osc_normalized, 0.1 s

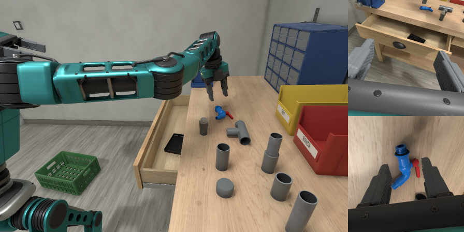R 433 -663 242, 7 -20 -98, 31 -93 21, 48. L 335 -10 452, 31 -88 -37, -95 -28 -12, 94. Camera -265 -601 536, 86 15 -48, 14 -99 -6

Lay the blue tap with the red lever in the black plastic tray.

[0.001, -0.009, -0.087, 0.000, 0.000, 0.000, -0.03, 0.000, 0.000, 0.000, 0.000, 0.000, 0.000, -1.00]
